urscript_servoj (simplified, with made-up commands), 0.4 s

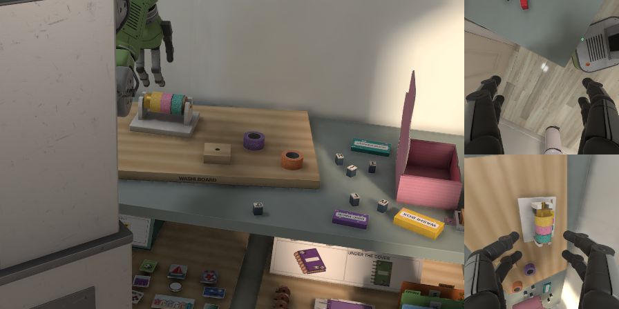R joints 41 -24 81 68 42 -135 51, 391 -514 1007, 14 -31 -94, 68 -66 32, 71, tips 19 -44 147, 18 43 146, -18 43 146, -18 -43 147. L joints -24 2 76 35 134 137 133, 527 -25 986, 5 -12 -99, -93 35 -9, 126, tips 18 74 147, 18 -74 147, -18 -74 147, -18 74 147. Torso joints 732. Base. Camera -1071 347 1707, 70 -53 -48, -57 -82 6
right: servoj([0.7157, -0.4265, 1.4099, 1.1908, 0.7313, -2.3529, 0.8877])
right: rq_move(112)
right: set_thumb([0.019, -0.044, 0.147])
right: set_index([0.018, 0.043, 0.146])
right: set_middle([-0.018, 0.043, 0.146])
right: set_ring([-0.018, -0.043, 0.147])
left: servoj([-0.4157, 0.0314, 1.3306, 0.6102, 2.3388, 2.3848, 2.3273])
left: rq_move(0)
left: set_thumb([0.018, 0.074, 0.147])
left: set_index([0.018, -0.074, 0.147])
left: set_middle([-0.018, -0.074, 0.147])
left: set_ring([-0.018, 0.074, 0.147])
set_torso([0.732])
set_base([0.000, 0.000, 0.0000])

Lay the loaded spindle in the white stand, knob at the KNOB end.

halt
